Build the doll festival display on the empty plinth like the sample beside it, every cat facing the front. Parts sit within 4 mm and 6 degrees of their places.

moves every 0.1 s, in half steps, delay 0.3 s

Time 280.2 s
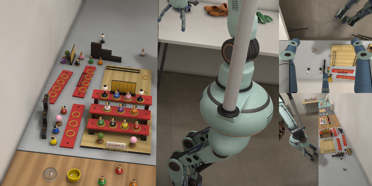C539 R567689641500600501447501415142t500418647i571541647m429541647e606582576

hold
R500498500
Re502506496
Re505514493
Re507522490
Re508528486
Re508532486
Re508536486
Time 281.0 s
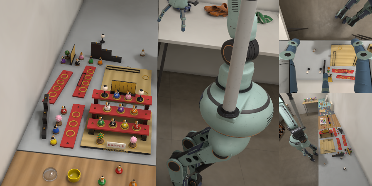C539 R567689641500600501447501415142t500418647i571541647m429541647e607585575

Re508536486
Re507536488
Re507536488
Re507536490
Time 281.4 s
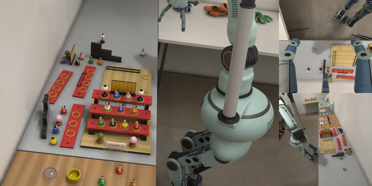C539 R567689641500600501447501415142t500418647i571541647m429541647e609592571

Re504536491
Re503534493
R499502502e502528494
Re502522496
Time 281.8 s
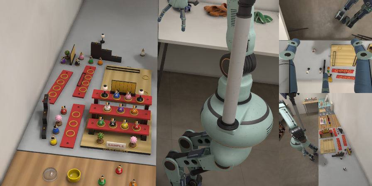C539 R567688641500600501447501415142t500418647i571541647m429541647e610600569

R500502500e502518496
Re501512498
hold
hold
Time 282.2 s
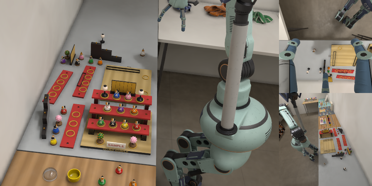C539 R567689641500600501447501415142t500418647i571541647m429541647e611605568

hold
hold
hold
B505503500
B516510500
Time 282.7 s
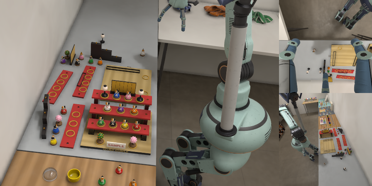C539 R567689641500600501447501415142t500418647i571541647m429541647e611606568

B529518499
B540525499
B547530499
B549531499
